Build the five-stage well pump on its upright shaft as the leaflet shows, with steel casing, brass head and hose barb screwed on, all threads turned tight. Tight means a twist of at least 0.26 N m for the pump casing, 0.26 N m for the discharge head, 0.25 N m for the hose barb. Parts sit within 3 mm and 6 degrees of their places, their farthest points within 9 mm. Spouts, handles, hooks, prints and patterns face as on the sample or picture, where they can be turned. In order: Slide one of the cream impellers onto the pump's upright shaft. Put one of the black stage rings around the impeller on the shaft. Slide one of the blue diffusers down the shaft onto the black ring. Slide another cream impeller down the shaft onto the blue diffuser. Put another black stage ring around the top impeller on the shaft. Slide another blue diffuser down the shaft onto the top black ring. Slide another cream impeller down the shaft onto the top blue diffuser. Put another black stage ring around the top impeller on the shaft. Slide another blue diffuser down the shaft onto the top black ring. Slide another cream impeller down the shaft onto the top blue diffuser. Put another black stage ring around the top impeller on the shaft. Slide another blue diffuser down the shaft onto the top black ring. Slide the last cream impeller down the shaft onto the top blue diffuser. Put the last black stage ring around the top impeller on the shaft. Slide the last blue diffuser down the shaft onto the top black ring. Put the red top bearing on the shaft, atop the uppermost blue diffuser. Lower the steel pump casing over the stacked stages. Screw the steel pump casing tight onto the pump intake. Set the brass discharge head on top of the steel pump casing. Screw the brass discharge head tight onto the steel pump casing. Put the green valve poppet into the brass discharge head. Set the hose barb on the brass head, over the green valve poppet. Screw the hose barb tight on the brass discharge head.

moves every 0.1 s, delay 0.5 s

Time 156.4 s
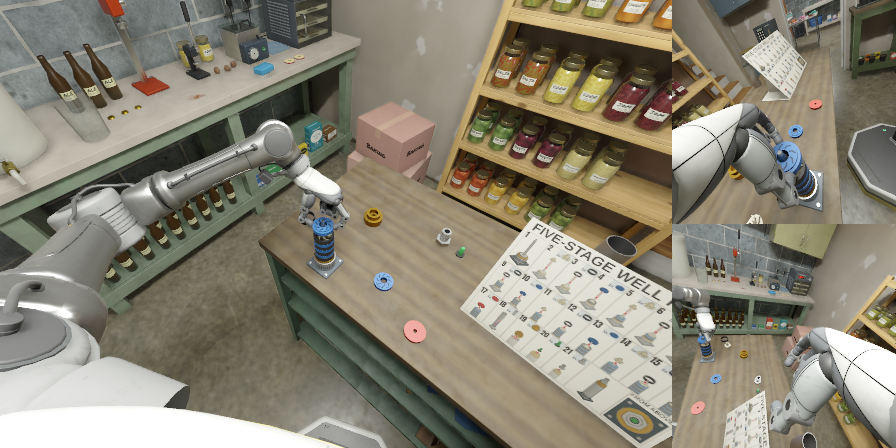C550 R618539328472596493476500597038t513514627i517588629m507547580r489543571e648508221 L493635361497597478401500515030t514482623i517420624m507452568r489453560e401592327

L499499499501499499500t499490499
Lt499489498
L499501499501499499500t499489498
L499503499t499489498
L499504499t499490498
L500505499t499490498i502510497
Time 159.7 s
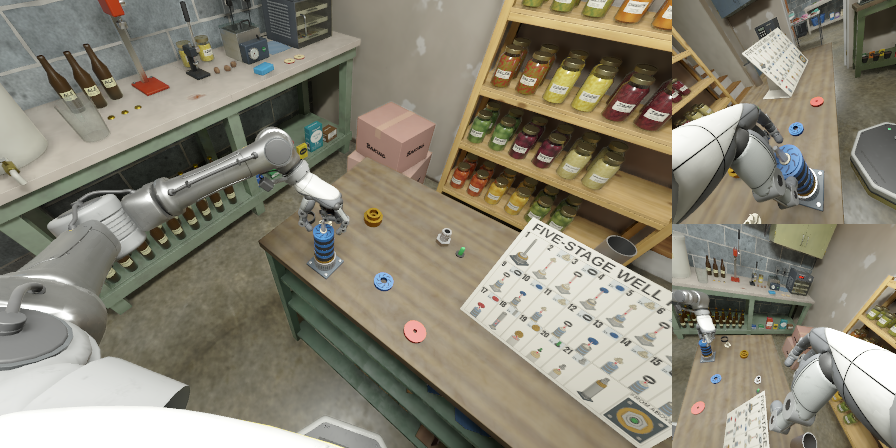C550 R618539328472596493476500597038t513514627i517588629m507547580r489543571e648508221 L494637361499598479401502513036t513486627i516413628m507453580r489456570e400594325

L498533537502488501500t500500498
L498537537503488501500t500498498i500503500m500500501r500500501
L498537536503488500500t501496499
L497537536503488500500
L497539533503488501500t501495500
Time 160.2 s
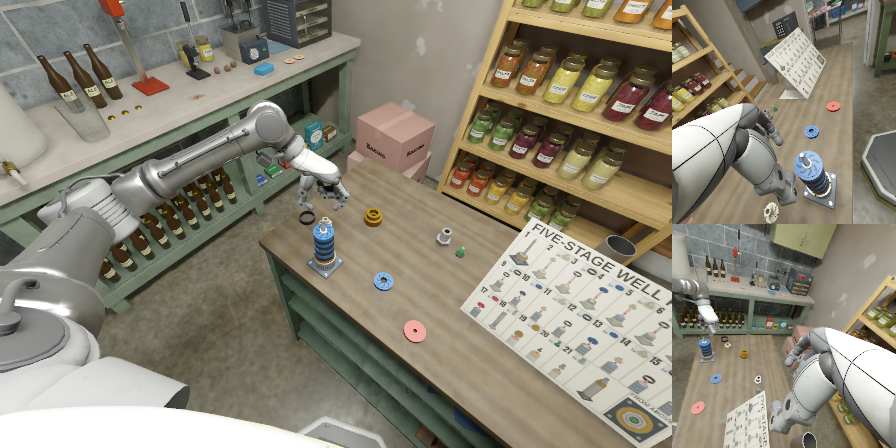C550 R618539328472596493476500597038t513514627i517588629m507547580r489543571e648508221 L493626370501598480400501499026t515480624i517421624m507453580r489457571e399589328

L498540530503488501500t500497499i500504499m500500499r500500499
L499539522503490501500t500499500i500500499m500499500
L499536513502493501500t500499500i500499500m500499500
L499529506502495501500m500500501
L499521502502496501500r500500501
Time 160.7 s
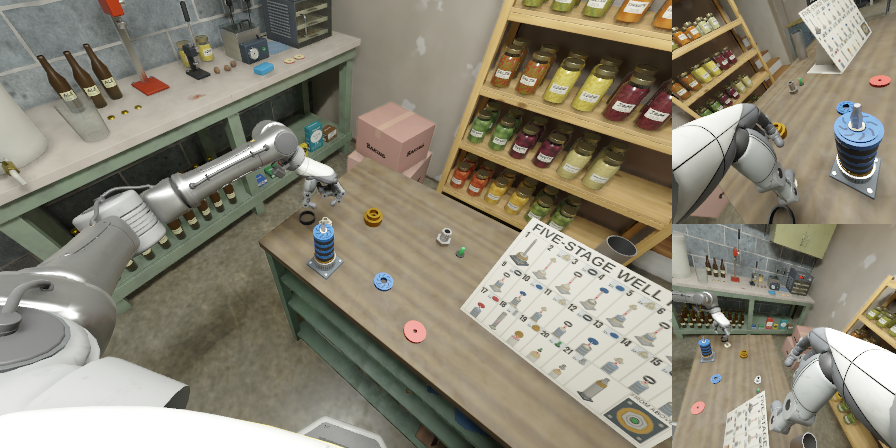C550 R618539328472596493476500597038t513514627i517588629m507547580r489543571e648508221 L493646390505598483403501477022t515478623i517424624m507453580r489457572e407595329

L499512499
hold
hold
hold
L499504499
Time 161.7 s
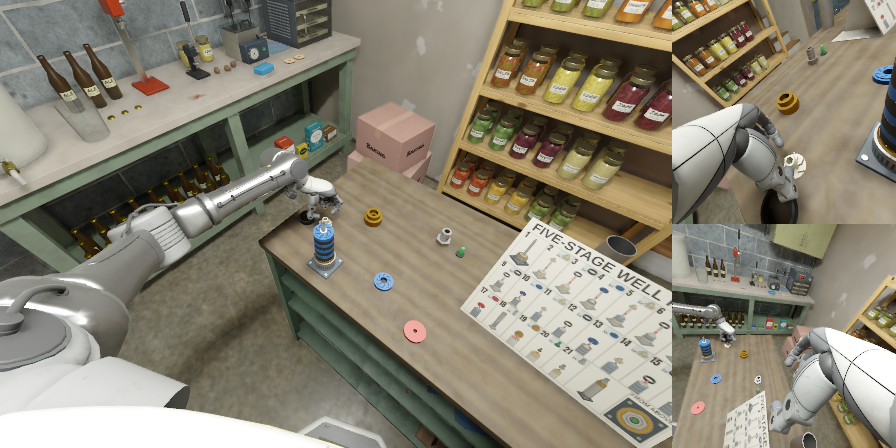C550 R618539328472596493476500597038t513514627i517588629m507547580r489543571e648508221 L492666399505599487407500462019t516474622i517424624m507453581r489457572e416604327

L499502499t500498500i500502500m500500499r500499500
L499501499t500496501i500504501m500500501r500500501
Lt500496501i500504501
Lt501495500i501505500
Lt501494500i501506500
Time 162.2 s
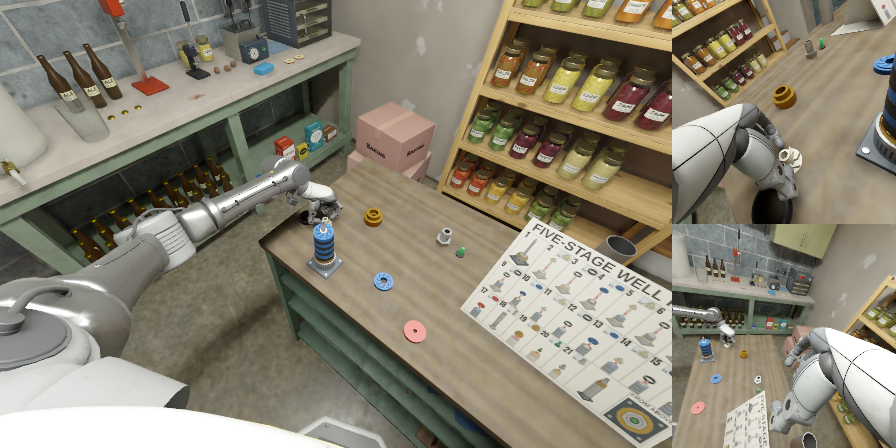C550 R618539328472596493476500597038t513514627i517588629m507547580r489543571e648508221 L492672399505599487408500462016t516472622i517426623m507453580r489457571e418606327

Lt501494500i501505500
Lt501495500i500505500
Lt500498499i500502499
Lt501496498i501505497m500500498r500500498
Lt501493497i502508496m500500496r500500497
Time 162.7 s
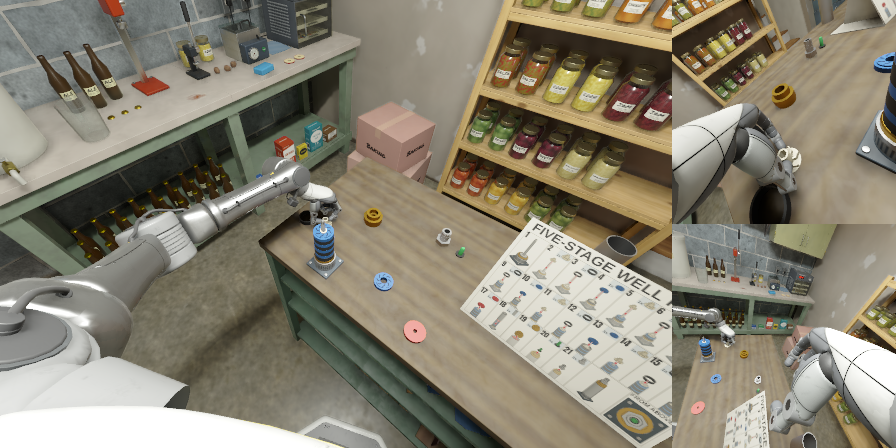C550 R618539328472596493476500597038t513514627i517588629m507547580r489543571e648508221 L492673399505599487407500462007t517466622i518433624m507453580r489457571e419606326

Lt500492497i501508496r500500497
Lt501492498m500500497r500500497
L499498499t501492498m500500497r500500497
L499492499t500492498m500500497r500500497
L499483499t500492497m500500497r500500497
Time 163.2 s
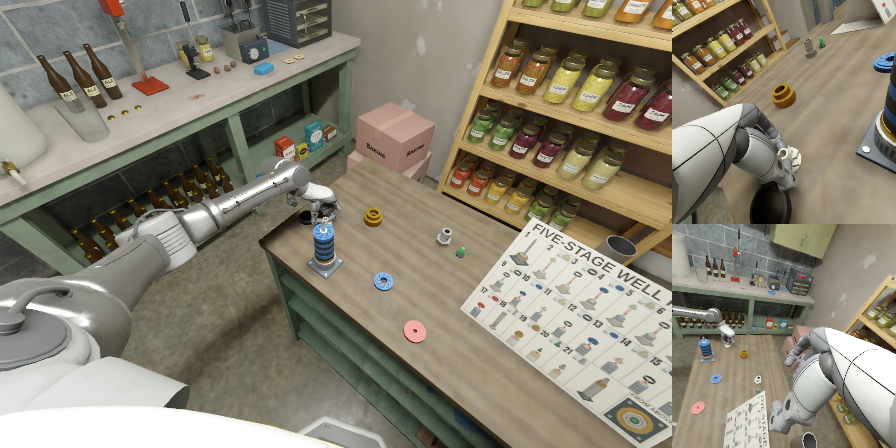C550 R618539328472596493476500597038t513514627i517588629m507547580r489543571e648508221 L492673399505599487408500462003t517463622i519435624m507453579r489457570e419606326

L499471499t500492497m500500497r500499497
L499462498e489485507
L499454498t500493498m500500497r500499497e487481508
L500449497
L500447495500499499500t500492498m500499498r500499498
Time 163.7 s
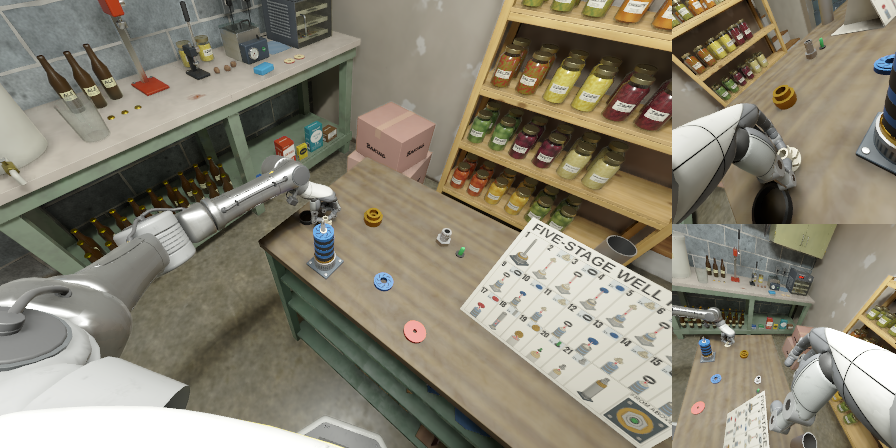C550 R618539328472596493476500597038t513514627i517588629m507547580r489543571e648508221 L492671399505599488407500462002t518463622i519436623m507453574r489457566e418606326

L500447493t500492498m500499498r500498499
L499448490t500492498
L499450487499500500500t500492497m500499499
L499454478499499500500t500492497
L500460469t500492497
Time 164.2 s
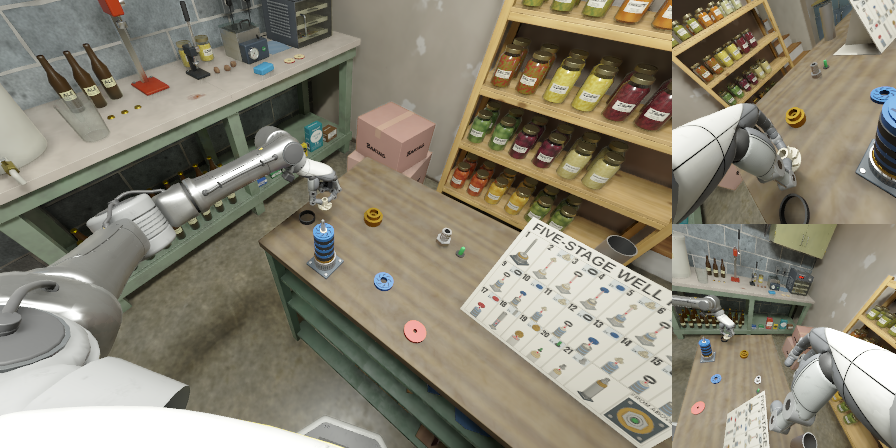C550 R618539328472596493476500597038t513514627i517588629m507547580r489543571e648508221 L493648399505599488408500462002t518462622i519436623m507453569r489455561e411598329

L499472459499498499500t500493498
L499483452499498499500t500493498
L499492449499498499500t500493498
L500499452499498500500t500492497
L500512464499498500500t500492497
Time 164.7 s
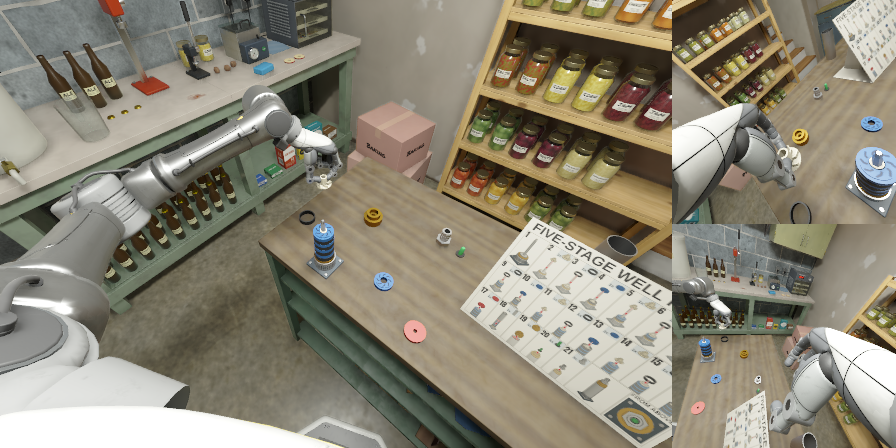C550 R618539328472596493476500597038t513514627i517588629m507547580r489543571e648508221 L493622391505599489408500460003t518462622i519436623m507451568r489453560e403588330

L500522477t500492497
L500522488t500493498
L500516495t500493498
L499509498t500493498
Lt500493498
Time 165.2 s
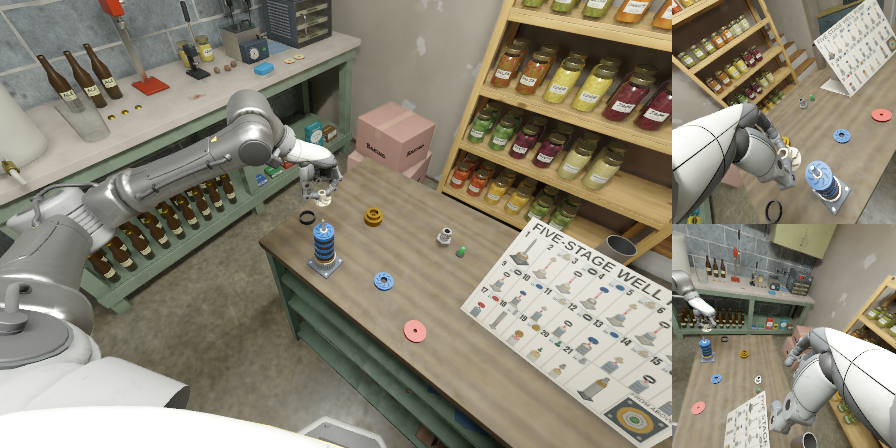C550 R618539328472596493476500597038t513514627i517588629m507547580r489543571e648508221 L493616367507599489410501456003t518462622i519436623m507451568r489453560e392588323

Lt500493498
Lt500493498
Lt500492497
L500500499500501500500t500492497
L500500499500502499500t500493497
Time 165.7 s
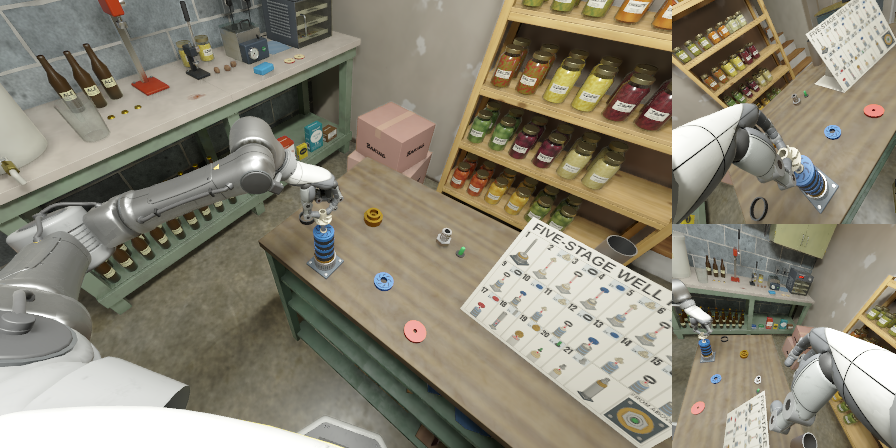C550 R618539328472596493476500597038t513514627i517588629m507547580r489543571e648508221 L493625362507599488410501456003t518462622i519436623m507451568r489453561e390594318

L499502499t500493498
L499504499500501500500t500493498
L499504498t500493498
L499504499t500492498
L499504499t500492498
L499504499t500492497
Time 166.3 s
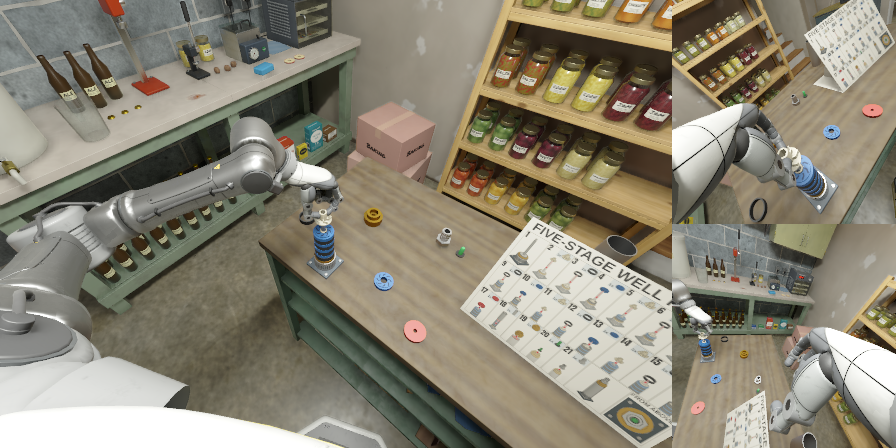C550 R618539328472596493476500597038t513514627i517588629m507547580r489543571e648508221 L493625362507599488410501457003t518462622i519436623m507451568r489453561e390594318

L499504499t500492497
L499505499t500493497
L499505499t499493498
L499504499t499493498
L500504499t499493498
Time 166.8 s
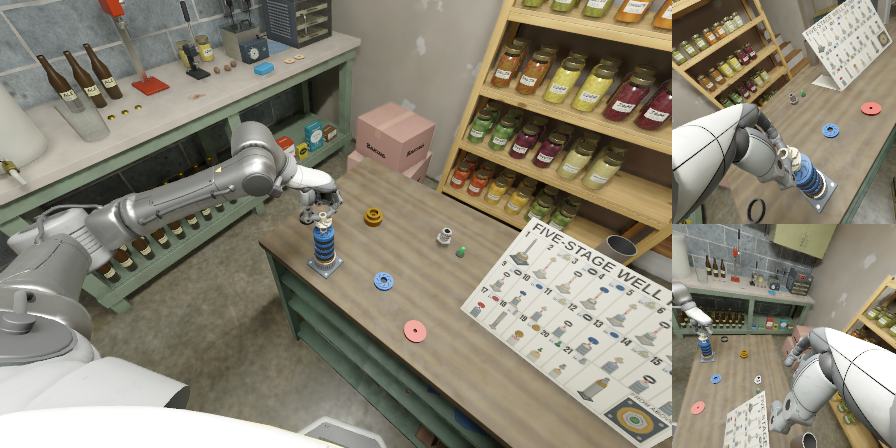C550 R618539328472596493476500597038t513514627i517588629m507547580r489543571e648508221 L493627362507599488409501458003t518462622i519436623m507451568r489453560e390595318

L500504499t499492497
L499504499t499492497
L499504499t499492498
L499504499t499493498
L500505499t499493498
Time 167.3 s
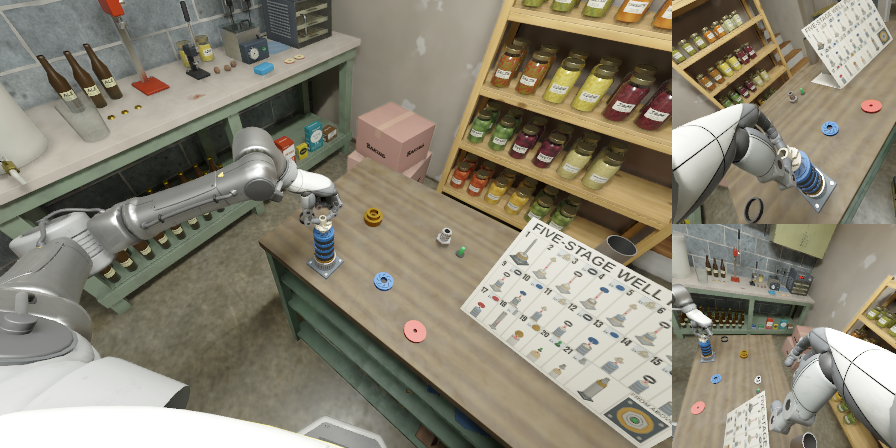C550 R618539328472596493476500597038t513514627i517588629m507547580r489543571e648508221 L493630362507599488409501458003t518462622i519436623m507451568r489453561e390596317

L500505499t499492497
L499504499t499492497
Lt499492497
Lt499493498
Lt499493498
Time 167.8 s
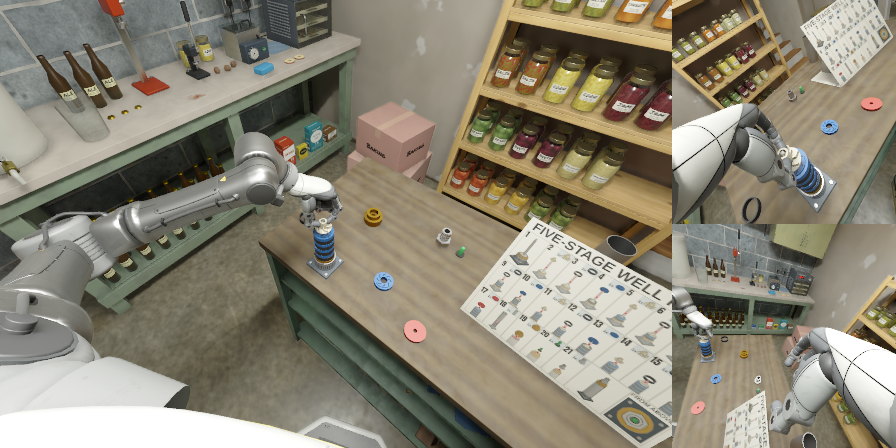C550 R618539328472596493476500597038t513514627i517588629m507547580r489543571e648508221 L493633362507599488409501458003t518462622i519436623m507451568r489453560e391597316

Lt499493498
Lt499494498i501506498
Lt500498499i501502499
Lt500501500i500499500
hold
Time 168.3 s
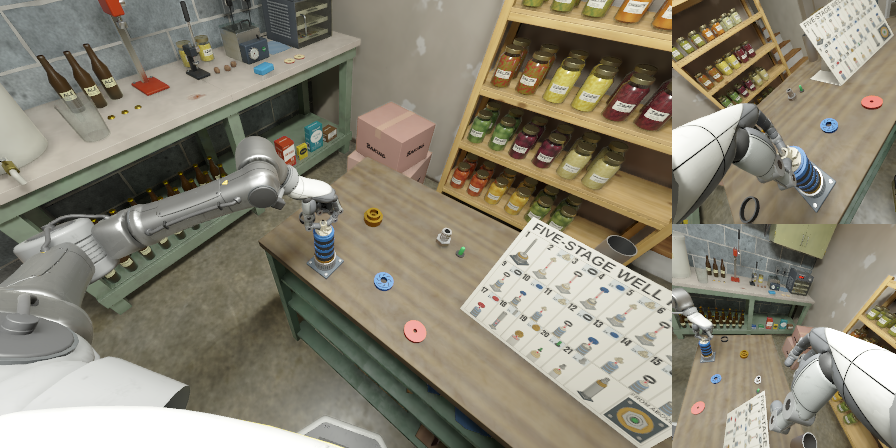C550 R618539328472596493476500597038t513514627i517588629m507547580r489543571e648508221 L493635362507599488409501458003t518462622i519436623m507451568r489453561e391598316

Lt500501500
Lt500501500i500499500
Lt500503500i500497500
Lt499507500i499493500m500501504r500501503
Lm500502507r500501506
Lm500502508r500501506
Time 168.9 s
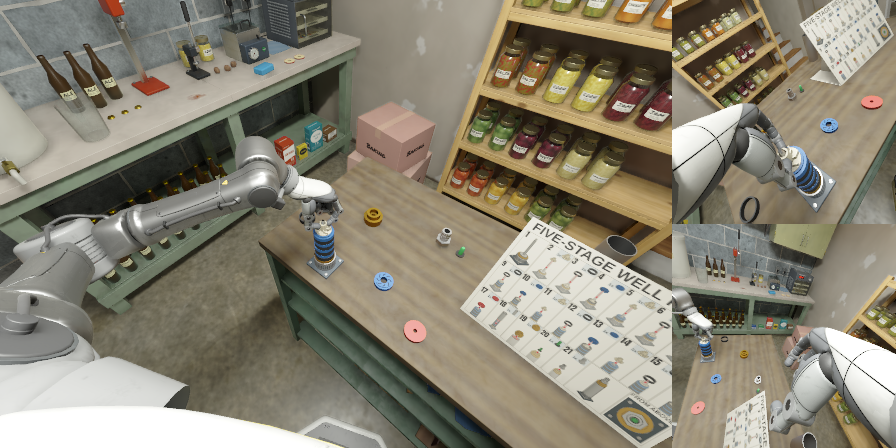C550 R618539328472596493476500597038t513514627i517588629m507547580r489543571e648508221 L493634362507599488409501458005t517464622i519434624m507451568r489453560e391598316

Li500499500m500500507r500501506
Lm500500505r500502505
L499498499m500500504
L499492499r500501502
L499483499t500502500i500499500
L499471500t499505500i499495500
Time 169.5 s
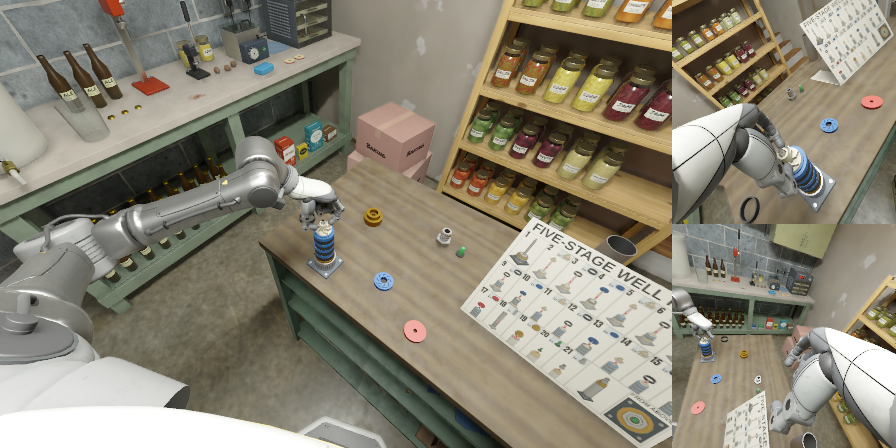C550 R618539328472596493476500597038t513514627i517588629m507547580r489543571e648508221 L493635362507599488409501458014t516471622i518427624m507453574r489455566e391598316

L498466504500502500500t499508500i499492500
L493483518500505500500t498510502i499490502
L488505532500507500500t498511505i499489505
L485522538500507500500t498509506i499491506
L485531538500506500500t499507504
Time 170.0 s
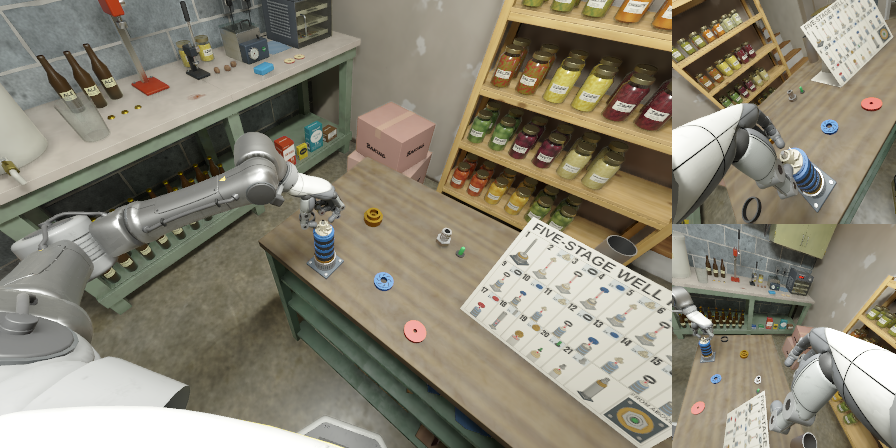C550 R618539328472596493476500597038t513514627i517588629m507547580r489543571e648508221 L493631362507599488409501458015t516472622i518427624m507453580r489457571e390597316

L486535537500505500500t499503502
L486535536501505501500
L486535535501505501500t500499500
L486535535501505501500
L487538532501504501500
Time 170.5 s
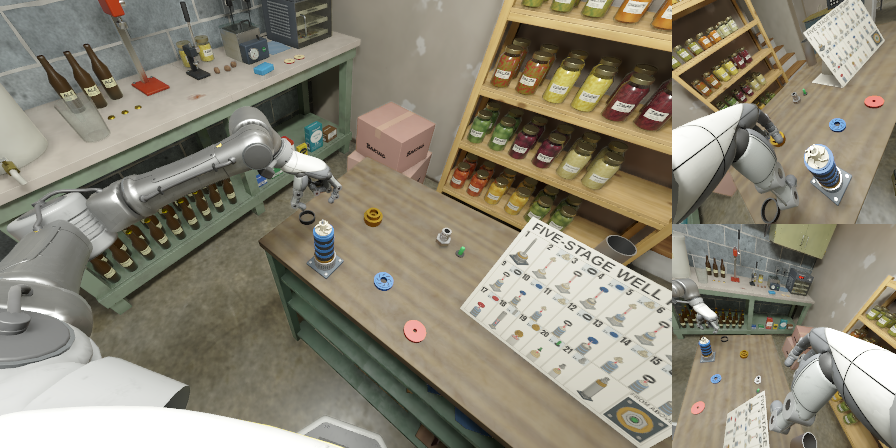C550 R618539328472596493476500597038t513514627i517588629m507547580r489543571e648508221 L489628374506599487406501466037t513486627i516412629m507453580r489457571e392590322

L489538528501504500500t500501500
L492536520501504500500
L495532511501503501500
L497525505501502501500
L498517501
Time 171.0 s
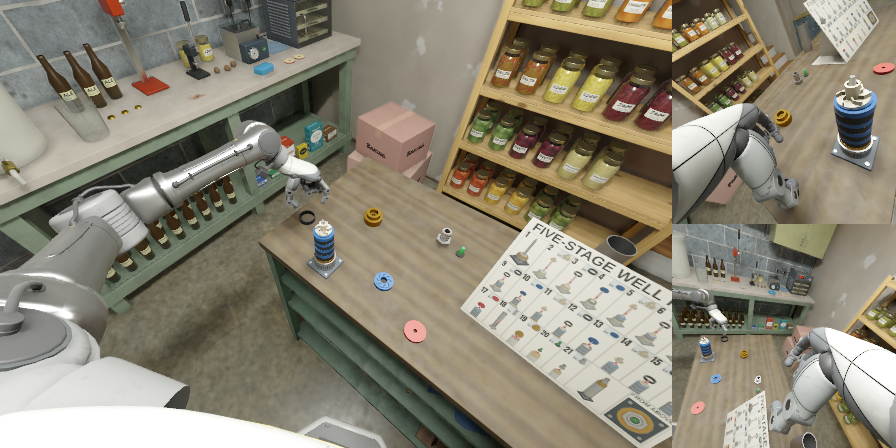C550 R618539328472596493476500597038t513514627i517588629m507547580r489543571e648508221 L481647394504599486403500476040t513488629i516410630m507453580r489457571e403593327

L499509499501501501500
hold
L499499499500500500500
hold
hold
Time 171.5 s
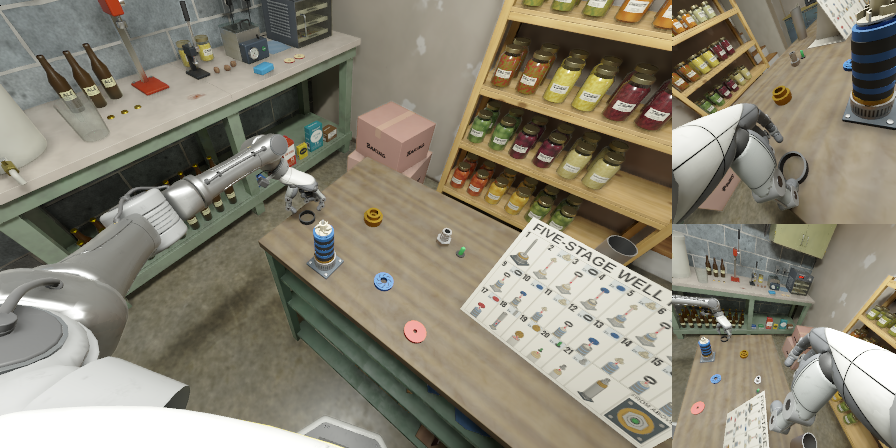C550 R618539328472596493476500597038t513514627i517588629m507547580r489543571e648508221 L478665404503599486402500482040t513488629i516410630m507453580r489457571e416597331

L500504498
L501508498501500500500
L500510498
L499510499t501498498i501502498
L499507499t501495495i500505495
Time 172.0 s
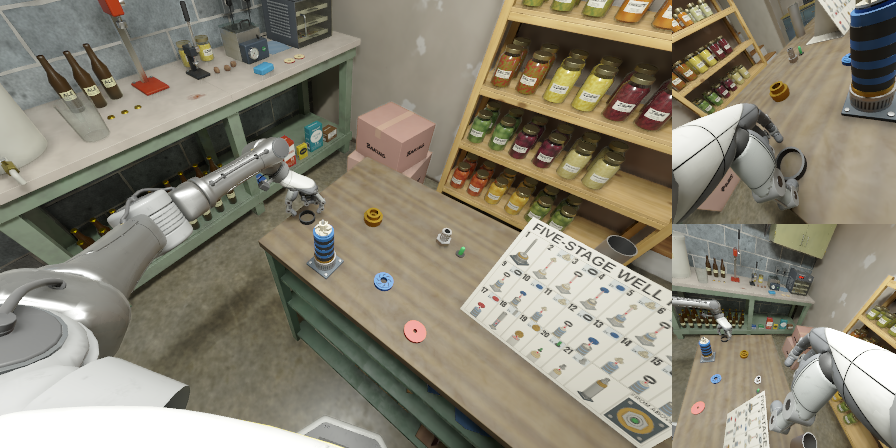C550 R618539328472596493476500597038t513514627i517588629m507547580r489543571e648508221 L478668404502599486401500483040t513488629i516410630m507453580r489457571e418598332

L499504499t501495495i500505495
L500503499t501496496i500505496
L500503499t501497498i501505498
Lt500499501i500501500
Lt499498503i500503500m500500499
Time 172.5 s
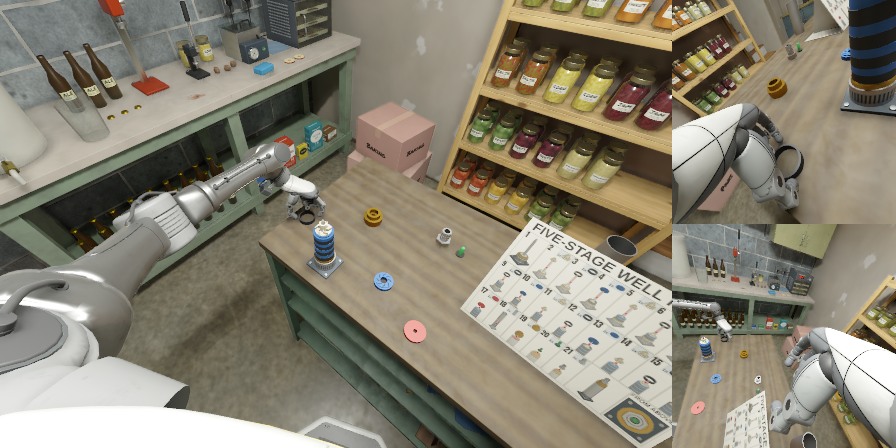C550 R618539328472596493476500597038t513514627i517588629m507547580r489543571e648508221 L478672404502599486401500483039t513488628i516411630m507453580r489457571e420600331

L499500499t500493502i501507499m500500497r500500497
Lt500490500i501510498m500500496
Lt500490499r500500497
Lt500489498i501509497m500500497r500500497
Lt500489498m500500497r500500497
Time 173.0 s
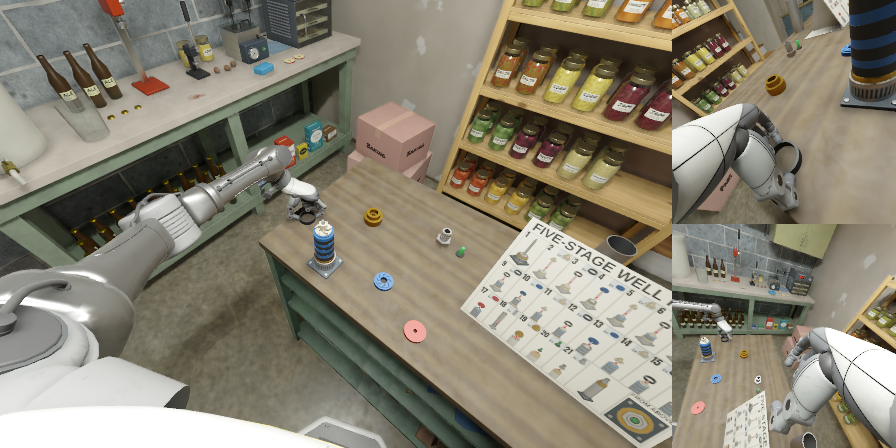C550 R618539328472596493476500597038t513514627i517588629m507547580r489543571e648508221 L478674404502599487401500483032t514483623i516417624m507453580r489457571e421600332

Lt500489498m500500497r500500497
L499499498t500490499m500500497r500499497
L499492498t500490499m500500497r500499497
L501483498t500490499m500500497r500499497
L508472497500500500500t500489499m500500497
L517465496t500489498m500499498r500499498
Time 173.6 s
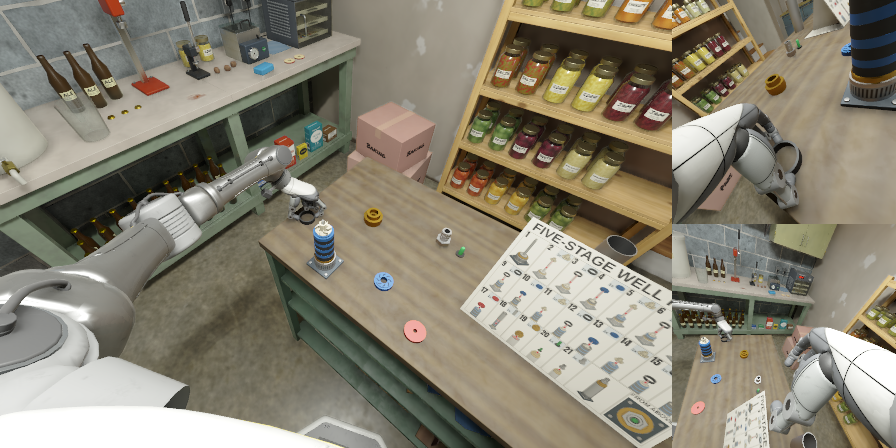C550 R618539328472596493476500597038t513514627i517588629m507547580r489543571e648508221 L478675404502599487401500483030t514482625i516419624m507453574r489457566e421600332

L529463493t500490498m500499498
L537465491t500490498m500499499r500498499
L541467489t500490499m500499499e511490509
L542468487t500490499
L539467483t500490498
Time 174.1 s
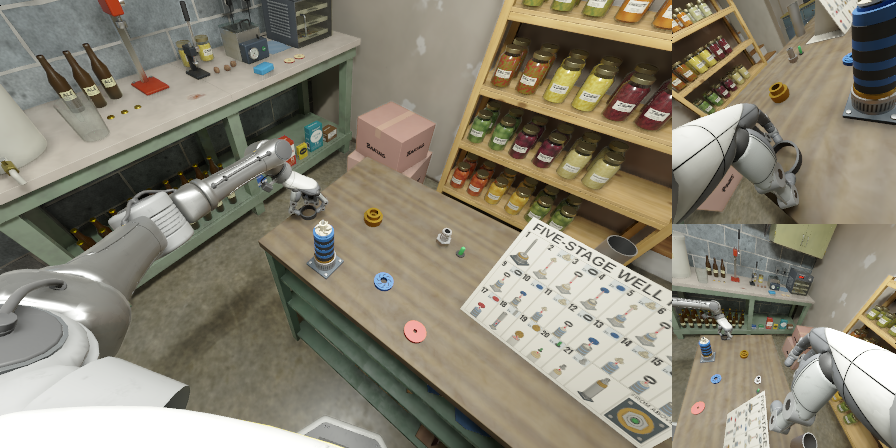C550 R618539328472596493476500597038t513514627i517588629m507547580r489543571e648508221 L480666404502599487401500483030t514482625i516419624m507453569r489455561e418599331

L534465479t500490498
L523464472t500490498
L511462466499500500500t500490498
L496464462t500490498
L485467461t500490498i501508498
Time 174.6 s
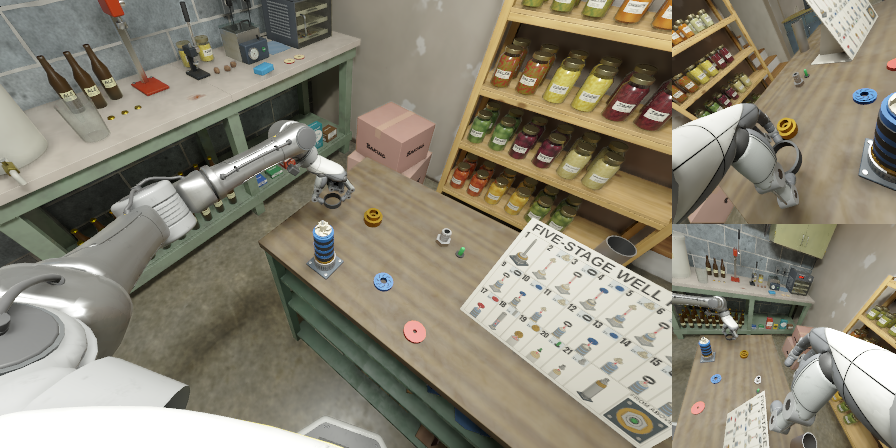C550 R618539328472596493476500597038t513514627i517588629m507547580r489543571e647508221 L501649398502599487401499483030t514482625i516419624m507451568r489453560e420595334

L476471460t500490499
L471476461
L469488462
L471502465
L481518477t500490498
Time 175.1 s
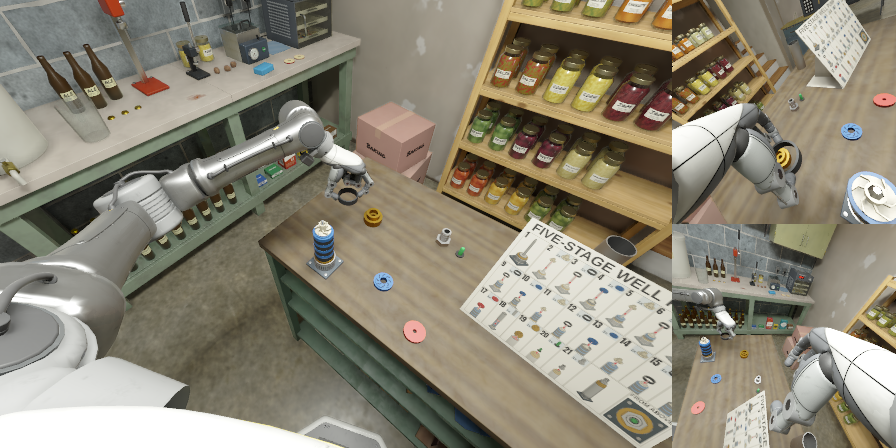C550 R618539328472596493476500597038t513514627i517588629m507547580r489543571e647508221 L508629382501599487402499483030t514482624i516419624m507451568r489453560e415591334

L491528491
L497527498499500501500
L499519500
L500510499
hold
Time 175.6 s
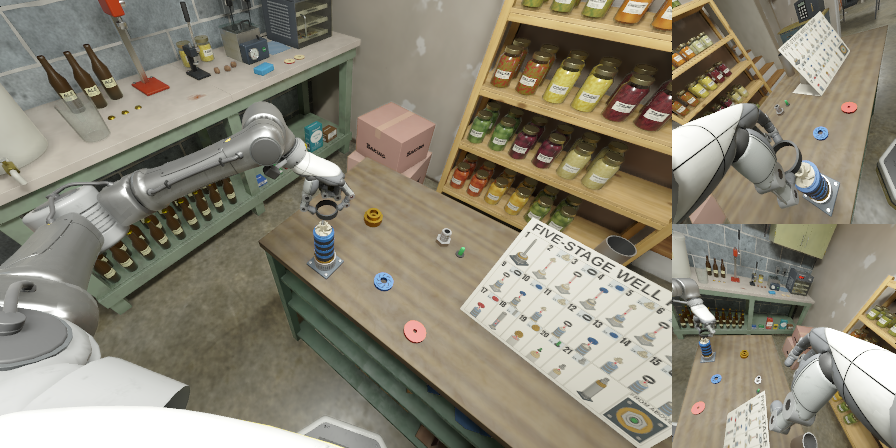C550 R618539328472596493476500597038t513514627i517588629m507547580r489543571e648508221 L495623363502599487402499483030t514482625i516419624m507451568r489453560e395589325

hold
hold
hold
L498500500
L497500500501500499500
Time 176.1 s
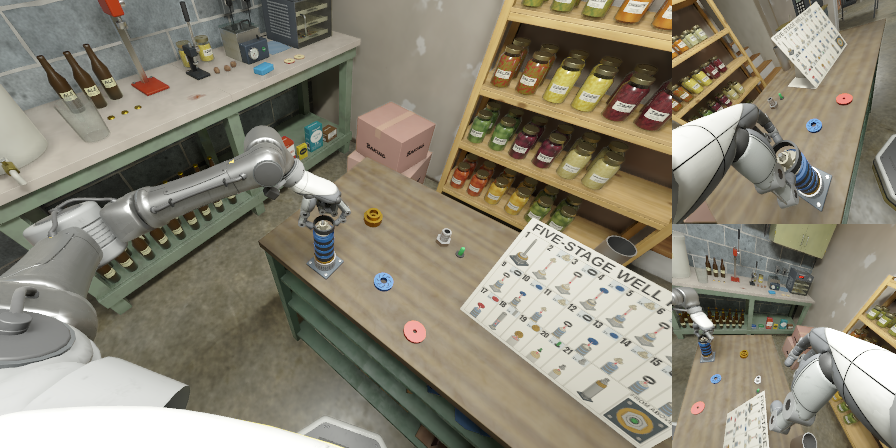C550 R618539328472596493476500597038t513514627i517588629m507547580r489543571e648508221 L494634361501599486402498483030t514481624i516418624m507451568r489453560e394594321

L497501499
L498503498
L499504499
L500504499
L500504499
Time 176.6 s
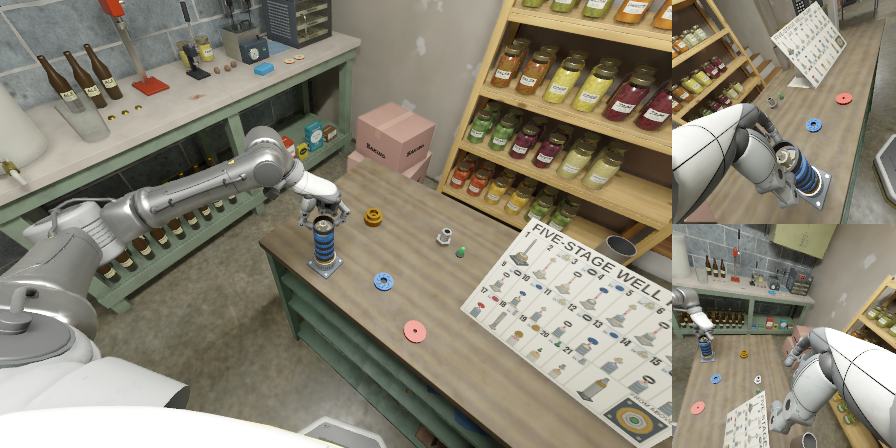C550 R618539328472596493476500597038t513514627i517588629m507547580r489543571e648508221 L493634362501599486402499483030t514481624i516418624m507451568r489453560e394594321

L499504499
L499504499
L499504499
hold
L499499499
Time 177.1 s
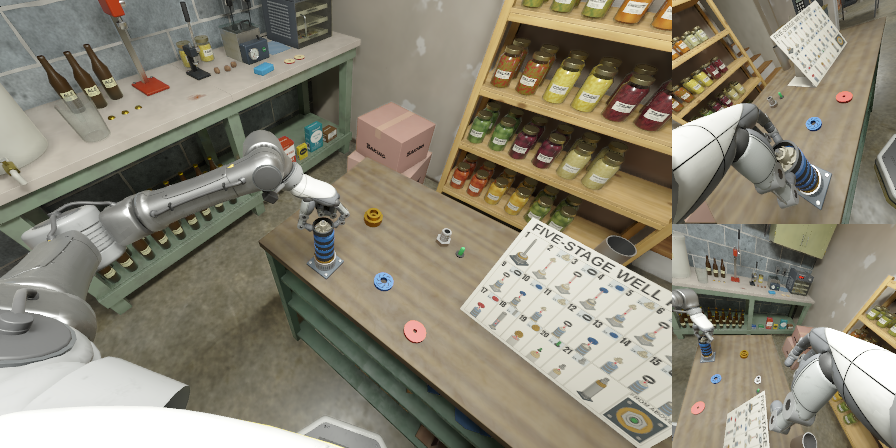C550 R618539328472596493476500597038t513514627i517588629m507547580r489543571e648508221 L493636362502599486402499483030t514481624i516418624m507451568r489453560e393595320

hold
hold
hold
hold
hold
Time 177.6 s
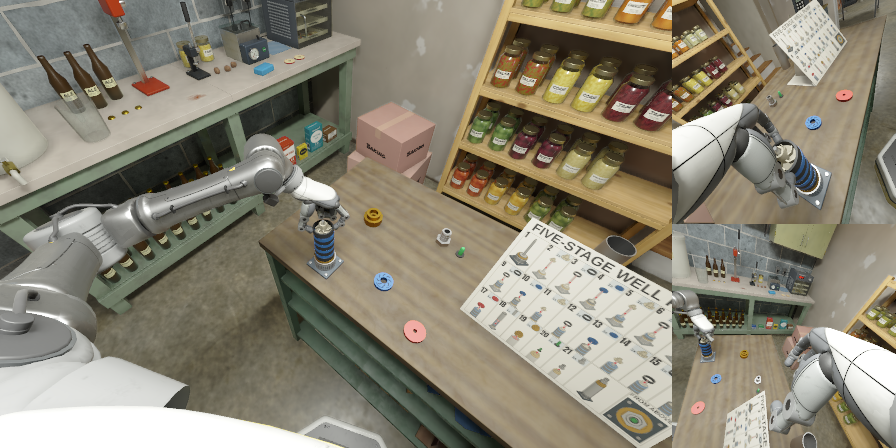C550 R618539328472596493476500597038t513514627i517588629m507547580r489543571e648508221 L493637362502599487402500483030t514481624i516418623m507451568r489453560e394596320

hold
L499500498502500500500t500490499i501508499
L500500498506500501500t500490499
L500501498506500501500t500490499
L499502498t500490499
Lt500490498i501509498
Lt500491498
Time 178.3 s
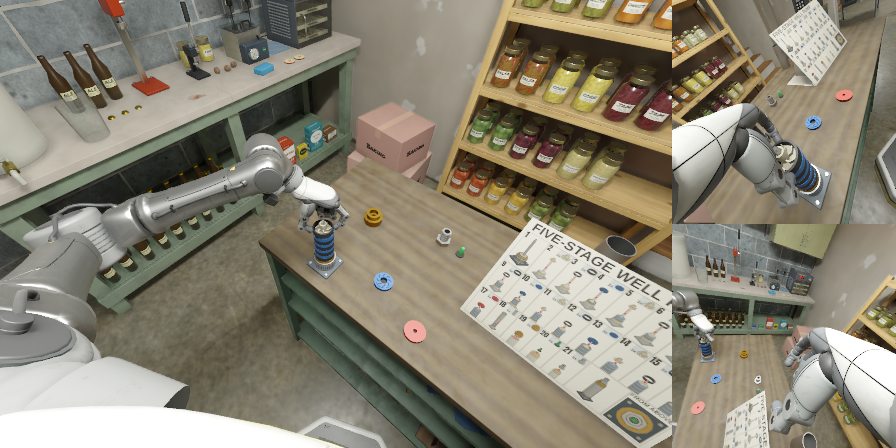C550 R618539328472596493476500597038t513514627i517588629m507547580r489543571e648508221 L493637362502599487402499483030t514481624i516418623m507451568r489453560e393596320

Lt500491498
Lt500491499
Rt500500501 Lt500491499i501508499
R495504499500499500500t500498502i500502502 Lt500496500i500504500
R490512501500496499500 Lt500500499i500500501
R483522503500493499500 Lt500501501i500499500
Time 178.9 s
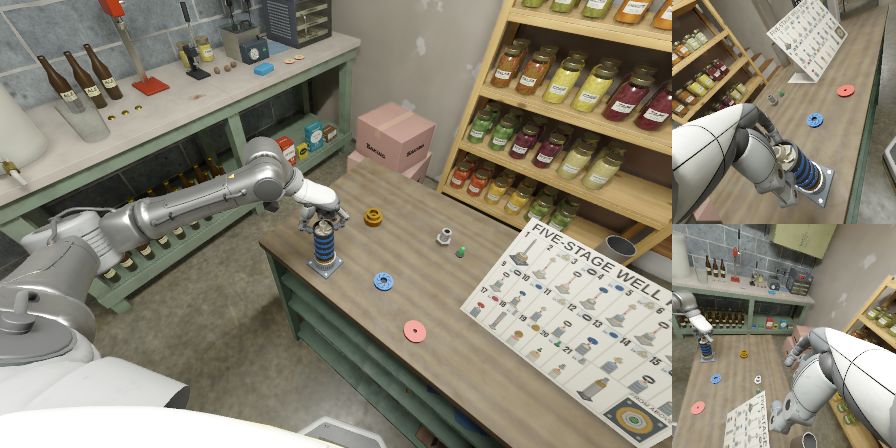C550 R618539328472596493476500597038t513514627i517588629m507547580r489543571e648508221 L493638362501600493402500483030t514481624i516418624m507451568r489453560e393597318

R477531505501491499500
R471538505501489499500 Li500499500
R468541505501488499500 Lt500501503i500498502
R467543506501487499500e500505525 Lt499504504i500496504
R467543506501487499500 Lt499503503
R467543506501487499500 L499494499t500501501i500498503m500501505r500502505
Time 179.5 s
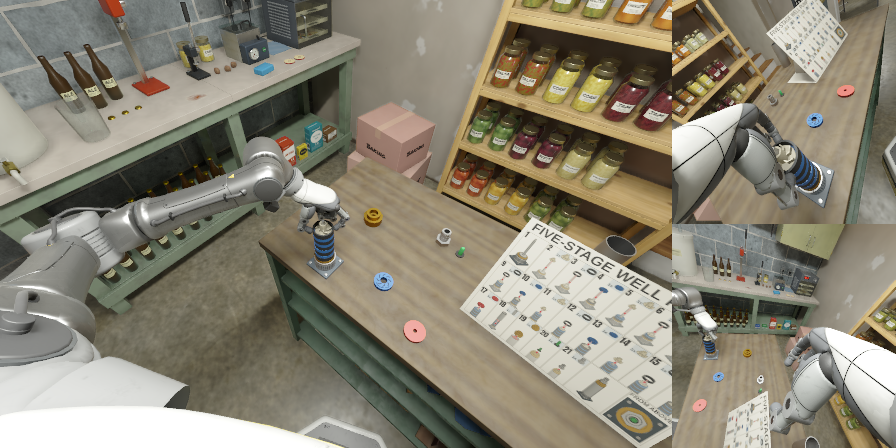C550 R615545329473596492471500596041t513512629i516590631m507547580r489543571e648509223 L493638362501600493402500483032t514483624i516417624m507451568r489453560e393597319

R467543505501487499500 L500487499t500500499m500502507r500503507
R467543505501488499500 L500477499m500502508r500503507
R467543505501488499500e495513536 L499467499m500500506r500501506
R467542505502488499500e493514538 L491464505500498500500m500500505
R467542506502488499500e492517538 L479466517500493500500r500500503
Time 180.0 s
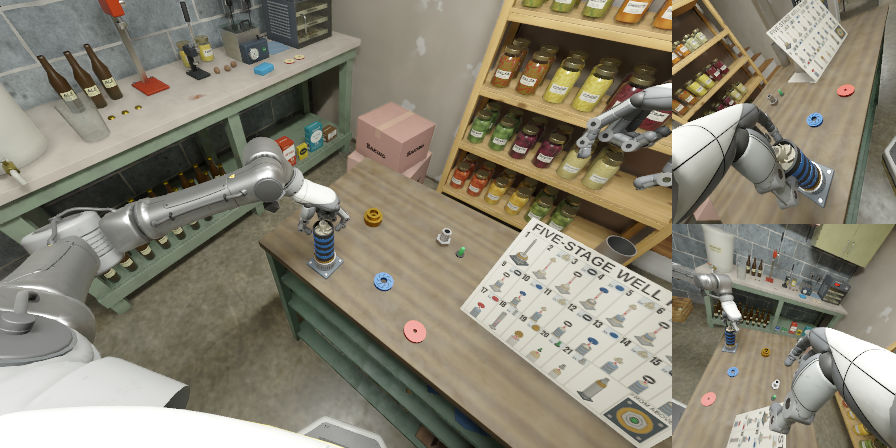C550 R599567332478597487450500587041t513512629i517590631m507547580r489543571e648512234 L493638361501600493402499483038t513486629i516413627m507451568r489453560e393597318

R467543505502488499500e491521538 L467475524500491500500m500500502
R467542505502487499500e489523538 L460485529500492500500
R467542506502488499500e487525538 L457492530500493500500
R467543506502488499500e483527540 L456495529500493500500
R467543505502488499500e482528537 L455496527500493500500
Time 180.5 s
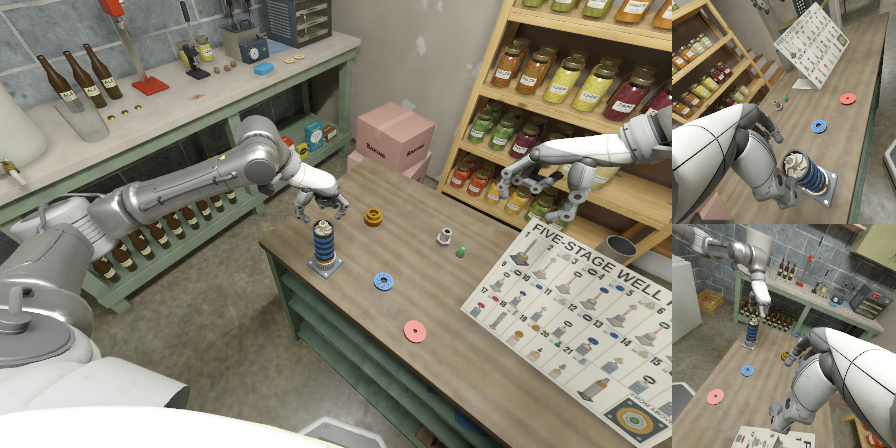C550 R581591336483597484431500572041t513512629i517590631m507547580r489543571e647519251 L492625362501600493402500481037t513486628i516412629m507453578r489457570e391590321

R468542505502488499500e479531537 L453497524500493500500
R469543505502488500500e478535534 L452497519500493500500
R468543505502487500500e476536531 L450497514500493500500
R469543504503487500500e474537529 L448498507500493501500
R470543505503487500500 L448497499501493501500
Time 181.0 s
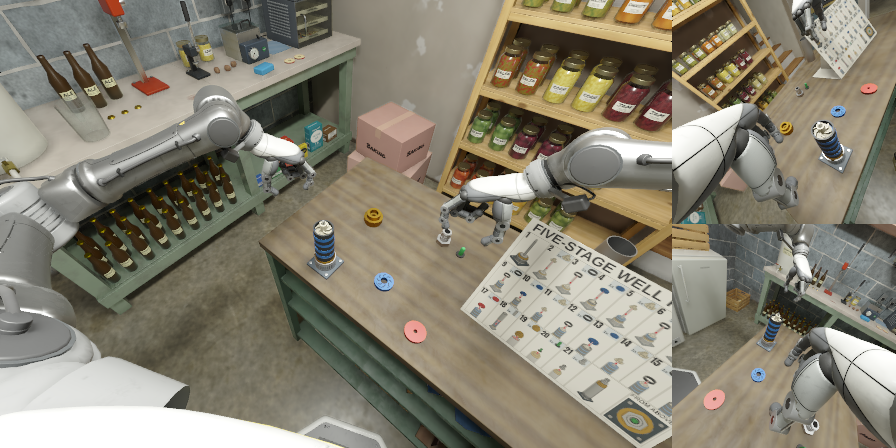C550 R564615339489598483416500554041t513512629i517590631m507547580r489543571e640531272 L472617378502600493406500467037t513486628i516412629m507453580r489457571e381581317

R472544504502487499500 L449497490501493501500
R474545503502487499500 L450497483500493500500
R479542503503487500500e471538515 L452496478500494500500
R486537502503488500500 L454497474499494500500
R492529500502491500500 L455497472499494501500
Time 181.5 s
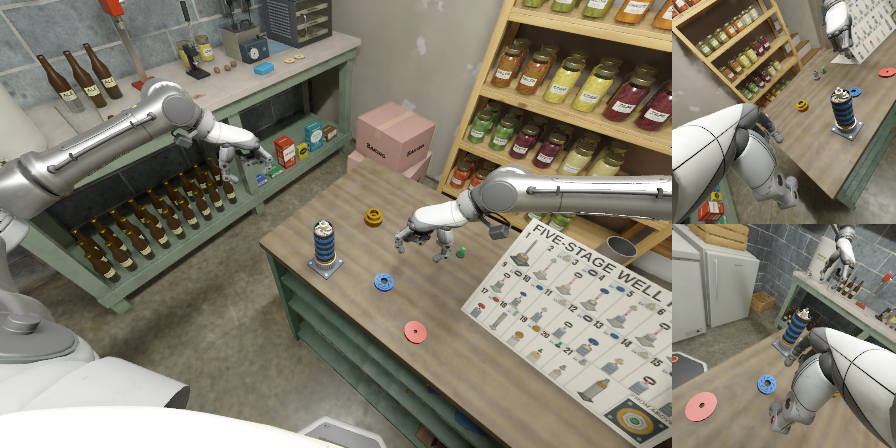C550 R547639343494598483405500532041t513512629i517590631m507547580r489543571e628548289 L445617387504600493411500455037t513486628i516412629m507453580r489457571e372574308

R496521499501493500500 L456497472500494501500
R499512499501496500500 L456497472500494500500
L456497472499494500500e489489466
L458497477499494500500
L463498483499494500500
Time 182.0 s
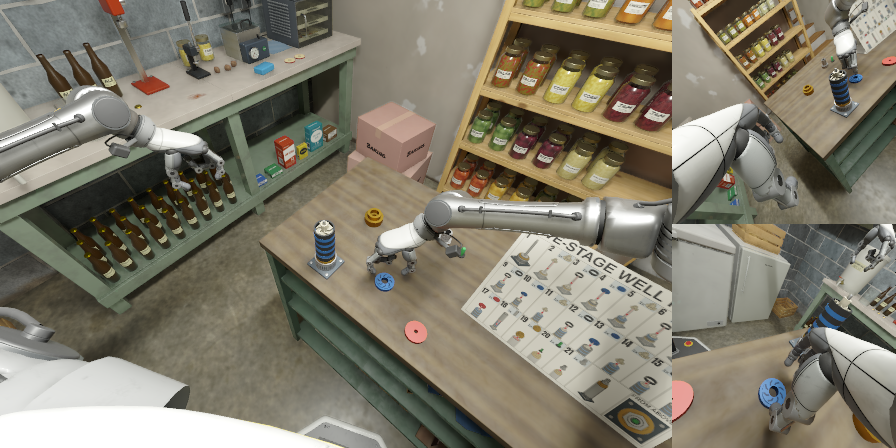C550 R535662345499599485400500508041t513512629i517590631m507547580r489543571e614569299 L419615379505600494417501444037t513486628i516412629m507453580r489457571e359561290

L471498489499495501500
L480498494499497501500
L488499496
hold
L500499498
